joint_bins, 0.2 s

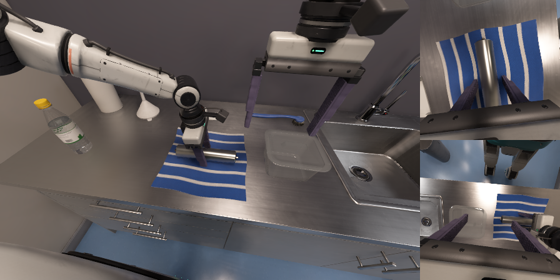R joints 120 24 -94 90 -62 98 -113, 432 -83 1143, 0 0 -100, 0 100 0, 128. L joints 117 27 -127 102 108 -53 156, 482 105 933, 11 -13 -98, -99 -5 -10, 70. Torso joints 378. Base. Camera 150 17 1350, 69 15 -71, 21 -98 0

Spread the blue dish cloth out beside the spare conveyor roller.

123 123 125 127 114 117 127 199 139 133 138 128 139 112 120 134 128 128 128 128
